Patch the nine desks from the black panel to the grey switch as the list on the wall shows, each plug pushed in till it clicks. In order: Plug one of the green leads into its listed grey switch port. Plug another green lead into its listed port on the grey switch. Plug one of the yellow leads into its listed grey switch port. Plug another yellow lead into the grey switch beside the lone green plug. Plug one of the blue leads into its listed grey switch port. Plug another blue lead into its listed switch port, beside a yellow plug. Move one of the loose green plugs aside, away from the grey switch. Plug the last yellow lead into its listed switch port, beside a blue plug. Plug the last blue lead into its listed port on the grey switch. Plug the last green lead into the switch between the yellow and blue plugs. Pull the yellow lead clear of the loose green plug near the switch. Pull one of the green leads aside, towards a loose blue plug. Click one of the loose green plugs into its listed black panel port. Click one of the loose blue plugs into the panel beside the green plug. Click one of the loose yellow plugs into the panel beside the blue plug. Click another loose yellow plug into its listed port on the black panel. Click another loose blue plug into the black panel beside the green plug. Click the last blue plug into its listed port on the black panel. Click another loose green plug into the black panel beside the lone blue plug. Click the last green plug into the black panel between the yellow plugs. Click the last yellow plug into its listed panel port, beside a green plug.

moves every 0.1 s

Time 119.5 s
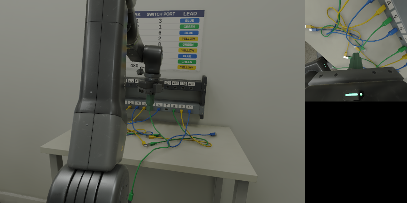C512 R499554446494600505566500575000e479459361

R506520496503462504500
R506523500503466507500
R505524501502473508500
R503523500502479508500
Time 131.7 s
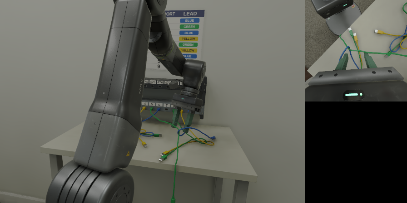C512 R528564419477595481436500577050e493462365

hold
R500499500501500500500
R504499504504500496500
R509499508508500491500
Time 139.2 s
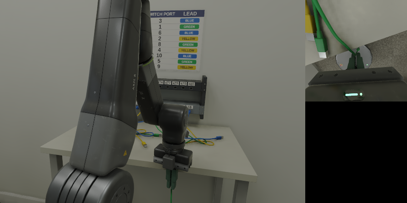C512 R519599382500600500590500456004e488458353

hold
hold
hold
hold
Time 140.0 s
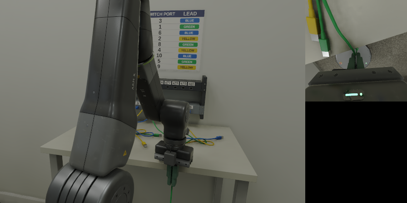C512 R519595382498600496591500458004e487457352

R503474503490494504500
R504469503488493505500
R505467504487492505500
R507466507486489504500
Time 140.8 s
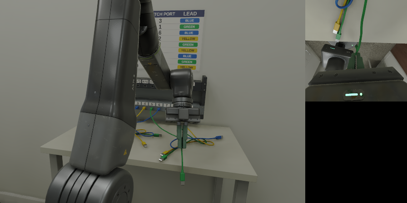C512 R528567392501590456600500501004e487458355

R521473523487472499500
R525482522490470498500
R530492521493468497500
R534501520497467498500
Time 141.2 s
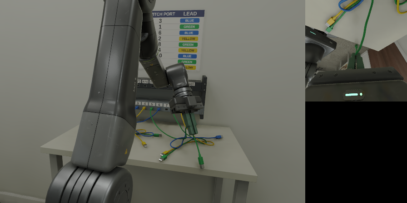C512 R540561401525582449589500545004e487461364

R536507519500466499500
R532511518501468499500
R524513516501473500500
R513515513501481500500
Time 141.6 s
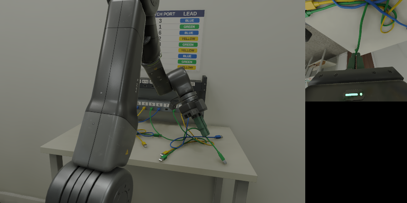C512 R552565409544583465562501579004e489462366

R503517510501489500500
R496518508500494500500
R493519507500496500500
R492518506501496500500
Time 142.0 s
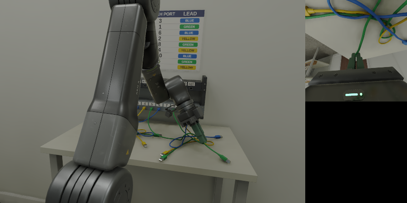C512 R551574413547582469554500584004e490464371

R493516505501497500500
R495512503500498500500
R497508502
R498503501
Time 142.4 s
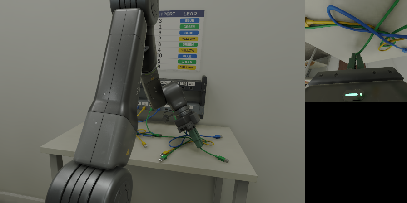C512 R549579414548582470552500586004e490466374

hold
hold
R500499499
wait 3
R500499498
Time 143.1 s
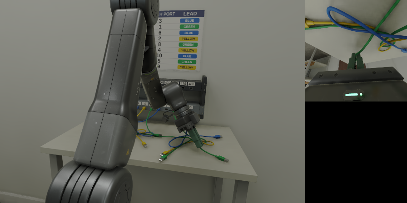C512 R549579415548582470552500585004e490466374

hold
hold
hold
R499499499500499500540
R499499499500499500540
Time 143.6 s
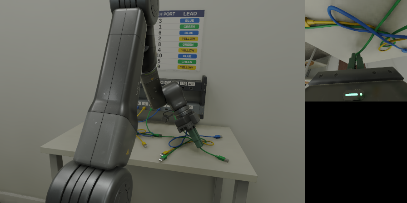C512 R549578414548582471551500586004e490466374

R500499499501500500540
R500499500501500500539
R500499499500500500500
hold
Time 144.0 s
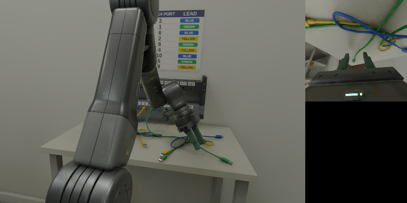C512 R549578414548583471551500586044e490466374

hold
hold
R499497500
R499491501501500501500
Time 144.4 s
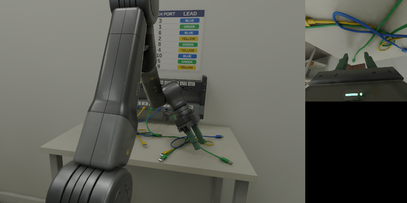C512 R549577415548583471551500586050e490466374

R498483502502498504500
R497474502504496507500
R495469504507494512500
R493466506509491518500
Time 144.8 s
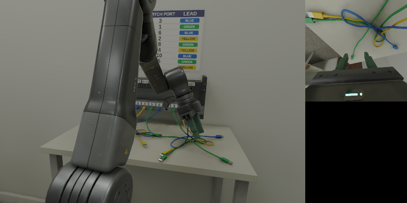C512 R547566416537591481545500589050e488461364

R493469506509490520500
R495476504507492516500
R497485503504495510500
R498493501
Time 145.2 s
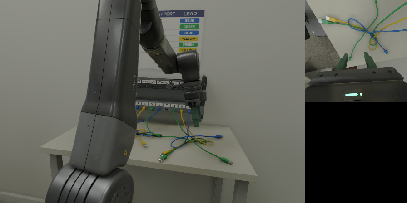C512 R545557418519598493535500594050e487458355

R499498499500500501500
hold
hold
hold
R497500500500504501500
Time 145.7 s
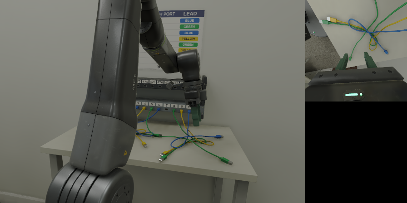C512 R545557418518598493536500593050e487458354

R494500502501510501497
R490499504502518502500
R485499505502526504500
R481499507503533504496
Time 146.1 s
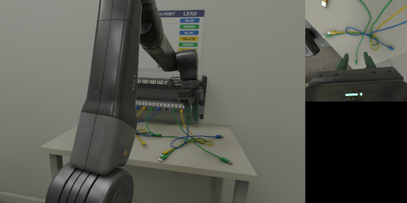C512 R540557420512599491564500577043e487458356

R478499509504537504493
R477499510505538504500
R478498510505539503497
R479498510506539502500
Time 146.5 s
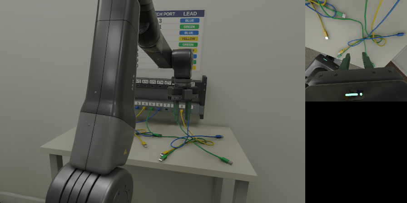C512 R530556425502600494596499528037e486459357

R479498511506539502497
R479498511506539501500
R480498511506539500496
R480498510506539499500
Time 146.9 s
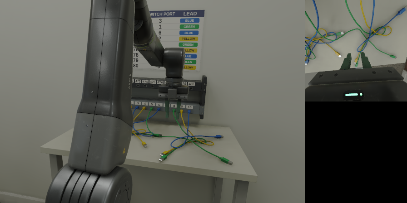C512 R521556431501600503595500469030e483458354

R480499510506539498497
R481499510505539497500
R482498509505539496497
R482498509505539496500
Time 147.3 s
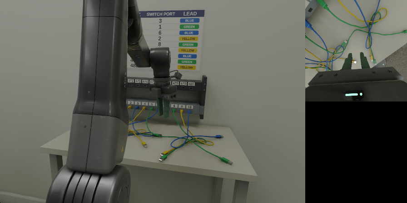C512 R513555435510599507562499421024e480457353

R482498509504539495497
R482501509502538495500
R483504508502536495500
R485508506502531496500
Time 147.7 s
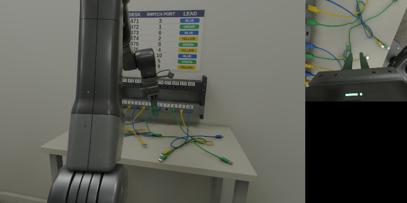C512 R505557439521598502511500401021e476458357

R487511505501525497500
R492511503500517498500
R496509501500509498500
R498505499500504499500
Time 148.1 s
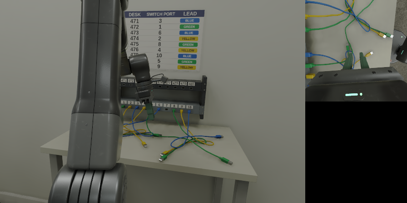C512 R502561441524597497488500401021e474460362

hold
hold
hold
R501503502
R503508506500499501500
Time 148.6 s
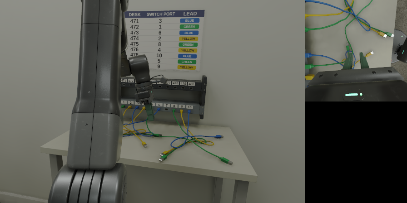C512 R502562442524597497488500401021e474460363

R506515510
R508520512500499500500
R509524515
R509525515
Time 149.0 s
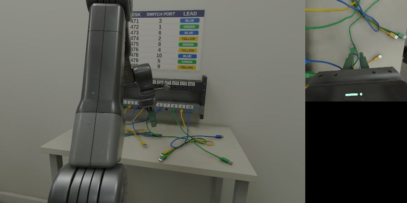C512 R505572448523597497489499401021e475464372

R507523511
R504520507
R502511503
hold
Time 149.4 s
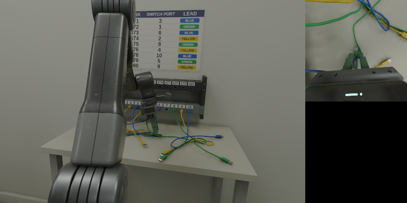C512 R507579451523597497489500401021e476468380

hold
hold
hold
R500501499
R500503499
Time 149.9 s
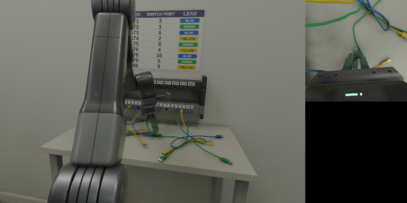C512 R507579451523597497489500401021e476468380

R500504499
R500504499
R500505499
R500505499
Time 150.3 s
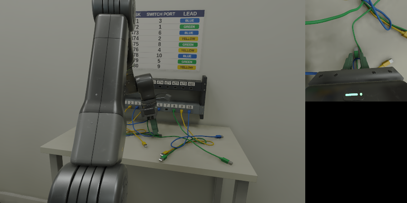C512 R507581451524597497489500401021e476469381

R499504499
R499504499
R500503499
hold
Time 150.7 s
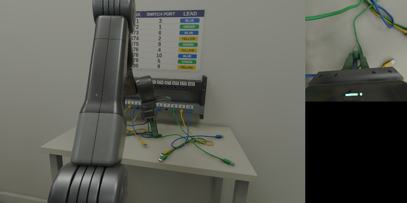C512 R507583451524597497489500401021e476469382

hold
hold
R500500499501500500479
hold
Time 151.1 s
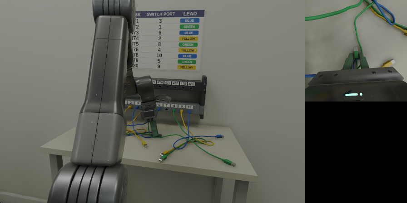C512 R507583451523597498489500401021e476469382

hold
hold
hold
hold
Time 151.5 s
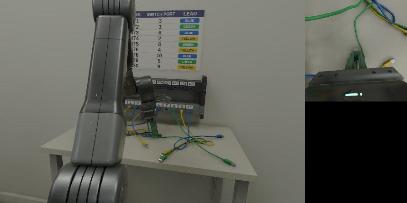C512 R507583451524597498489500401013e476469382

hold
hold
hold
R500496499
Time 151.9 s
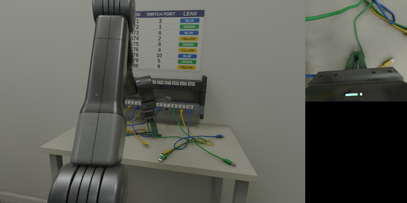C512 R507583451524597498489500401012e476469382

R500491498
R500482497
R500474496
R499468496500499500500
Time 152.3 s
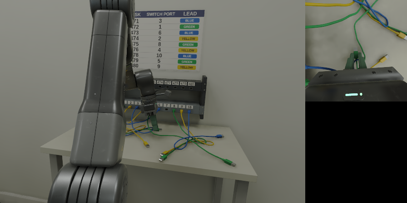C512 R506575450523597498490501401012e476467377

R497465496500497500500
R492464499500492500500
R486464503500485500500
R478465508499476500500
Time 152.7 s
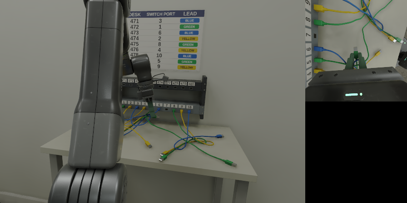C512 R502559451524597502507500400012e475462369

R472466512500468500500
R467467515500463500500
R465466516500461500500
R464466516500461500500
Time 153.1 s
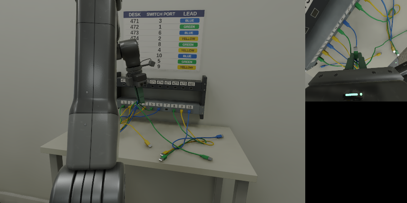C512 R487544458519597514560500420012e471460362

R465466516500461501500
R466468516500462501500
R469472517500465500500
R477480519500472500500
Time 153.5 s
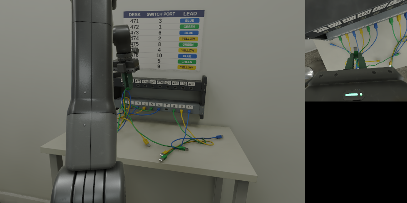C512 R473531466509597522593500463012e469460361

R485489522500479501500
R494497522500486501500
R501502520500493500500
R503503515501497500500
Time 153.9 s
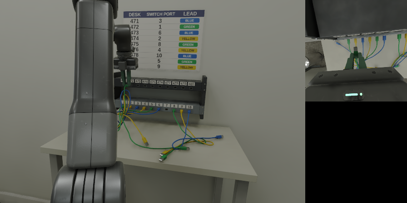C512 R471531476504597523598500480012e468463369

R502502509501498500500
R501500503
R501500500
hold
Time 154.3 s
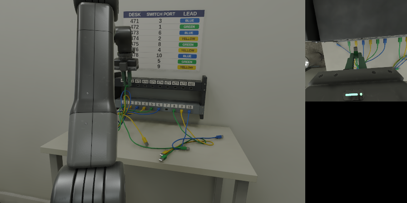C512 R471531477504597523598500482012e467464372

hold
hold
hold
R501498498
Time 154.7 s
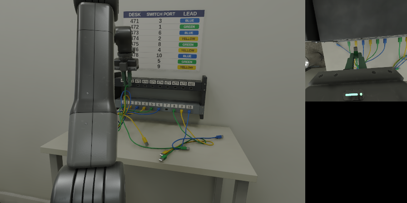C512 R471531477504597523598500482012e467464372

hold
hold
hold
R501499502
R501500505
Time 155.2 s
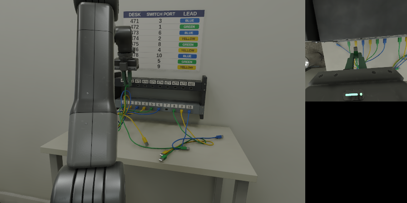C512 R471531478504597524598500482012e468464372

R502500507499501500500
R502498506
hold
hold
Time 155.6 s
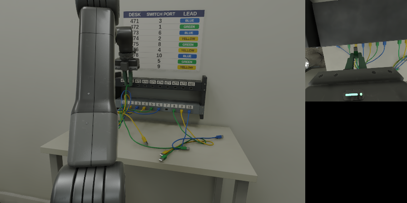C512 R472531480504597522598500481012e467466375

hold
R500499499
R500499500
R500499502
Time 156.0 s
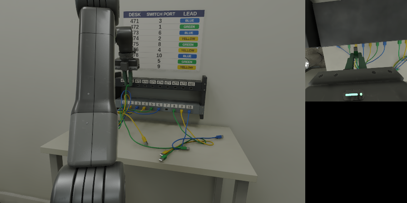C512 R472531481505597522598500481012e467466375

R501499504
R501499505
R501499504
R501499504
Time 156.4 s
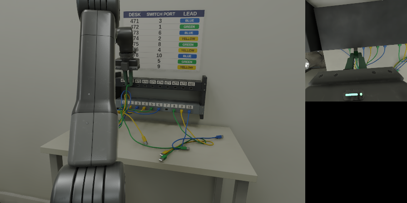C512 R472531483505597522598500481012e467467378

R502499504
R501498505
R501498506
R501499506
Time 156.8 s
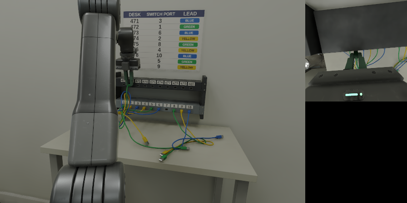C512 R472531485504598521598500481012e467468380

R502499507
R502499509
R502499510
R502499511
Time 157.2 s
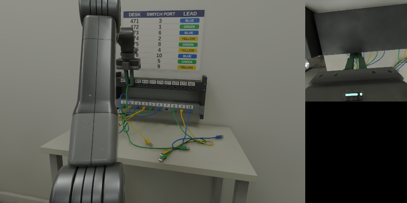C512 R473531486504598520598500481012e467470382

R502499510
R502499510504500500500
hold
hold
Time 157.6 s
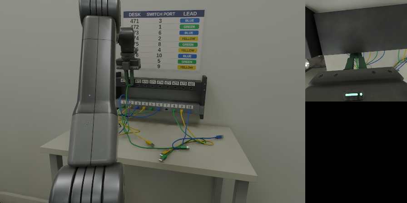C512 R473531486504598520598500481012e467470383

hold
R502499509
R501499505
R500499501503500500510
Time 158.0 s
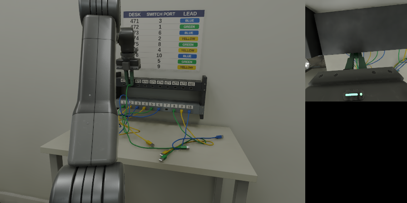C512 R473531486504598521598500481012e467470382

R500499500503500500508
hold
hold
hold
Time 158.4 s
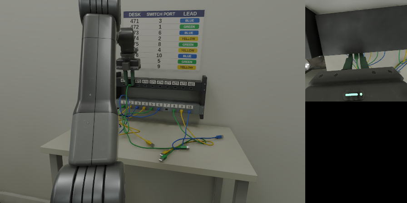C512 R472531487504597523598500481020e467469381

hold
hold
hold
hold
R500496496
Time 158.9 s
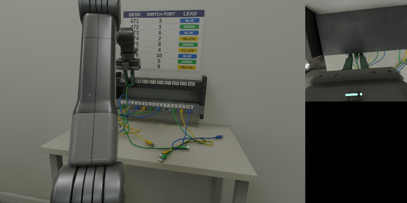C512 R472531486504597523598500481020e467469380

R500492493
R499486488500499500500
R496483482501498500500
R490481479502496499500
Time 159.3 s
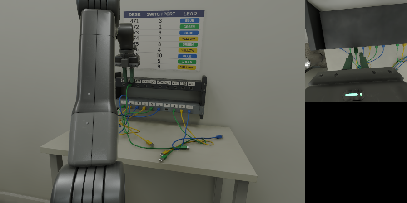C512 R471526482504597524598500482020e467466375

R483482479502492498504
R474487488503488498500
R465493499505484497506
R459496511511482497500
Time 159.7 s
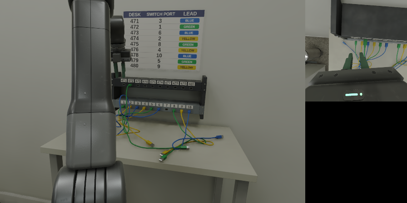C512 R460521477503596529600497500027e465463368

R458499520517482497500
R464505520521484499500
R471514517522486500500
R482527511517490501500
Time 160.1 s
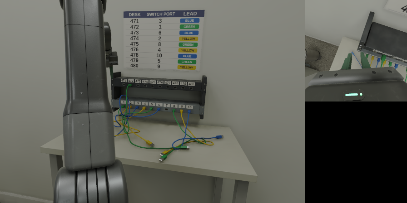C512 R444524486496583555597490522026e462461364

R489541506511494501500
R495551503
R498555501502499501500
R499556500
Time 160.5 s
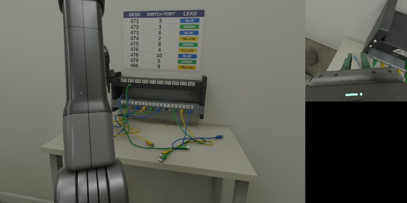C512 R440545488492577563596489527026e460463368

R499551500501499500500
R499537500
R499523500501499500500
R499516500
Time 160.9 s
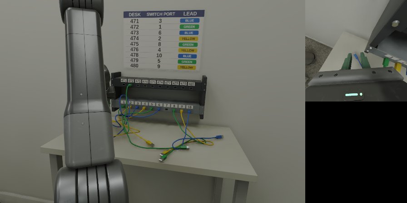C512 R440562489491577564595488528026e457467375

R498515500501499500500
R498513500
R498510500
R499505499
